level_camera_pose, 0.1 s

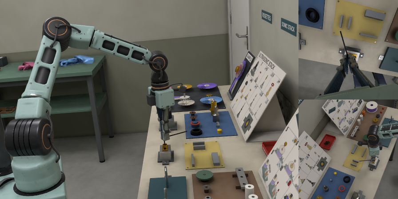R 2 566 1283, 0 100 0, 41 0 -91, 3. Base. Camera 646, -3 31 95, 100 10 0
R501641571500600500541500409003 B500500500

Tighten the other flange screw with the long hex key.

R500641571500600500572500431000
